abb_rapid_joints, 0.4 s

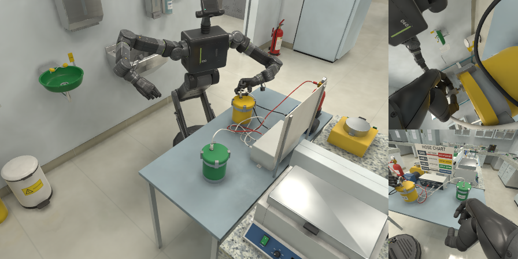R joints 0 114 -8 78 -18 71 147, 399 -473 310, -18 49 -85, 94 34 0, 15, tips 18 26 107, 17 68 108, 6 44 75, -10 40 66, -21 39 59. L joints 49 46 -48 110 120 -49 -137, 443 28 202, 60 -75 -27, 79 62 4, 1, tips 17 -35 106, 19 -58 108, 6 -45 63, -10 -43 55, -22 -42 51. Torso joints 279. Base. Camera 1627 -798 1126, -70 31 -64, 40 91 0
T_ROB_R: MoveAbsJ [-0.2,114.0,-7.6,78.1,-18.1,71.3,146.9], vmax, fine, tool0;
T_ROB_R: g_MoveTo 15.2;
T_ROB_R: Set_thumb [17.5,25.9,106.7];
T_ROB_R: Set_index [17.2,68.5,108.2];
T_ROB_R: Set_middle [6.4,43.6,74.8];
T_ROB_R: Set_ring [-9.8,40.1,66.2];
T_ROB_R: Set_little [-21.3,39.0,59.4];
T_ROB_L: MoveAbsJ [49.0,46.2,-48.3,110.2,120.1,-49.3,-137.1], vmax, fine, tool0;
T_ROB_L: g_MoveTo 1.2;
T_ROB_L: Set_thumb [16.6,-35.3,105.8];
T_ROB_L: Set_index [18.8,-57.9,107.8];
T_ROB_L: Set_middle [6.3,-45.3,62.5];
T_ROB_L: Set_ring [-9.9,-43.3,55.2];
T_ROB_L: Set_little [-21.9,-42.0,50.6];
Set_torso [278.5];
Set_base [0.0,0.0,0.0];

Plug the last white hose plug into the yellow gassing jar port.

T_ROB_R: MoveAbsJ [-0.1,114.1,-7.6,78.2,-18.1,71.3,147.0], vmax, fine, tool0;
T_ROB_R: g_MoveTo 15.3;
T_ROB_R: Set_thumb [17.4,26.1,106.6];
T_ROB_R: Set_index [17.2,68.4,108.2];
T_ROB_R: Set_middle [6.4,43.6,74.7];
T_ROB_R: Set_ring [-9.8,40.1,66.0];
T_ROB_R: Set_little [-20.7,39.1,59.1];
T_ROB_L: MoveAbsJ [47.5,46.4,-47.5,110.2,120.5,-49.1,-139.0], vmax, fine, tool0;
T_ROB_L: g_MoveTo 0.0;
T_ROB_L: Set_thumb [20.1,-55.5,93.6];
T_ROB_L: Set_index [22.5,-37.6,93.7];
T_ROB_L: Set_middle [6.3,-45.2,62.6];
T_ROB_L: Set_ring [-10.1,-42.6,55.8];
T_ROB_L: Set_little [-22.1,-41.9,51.0];
Set_base [0.0,0.1,0.0];
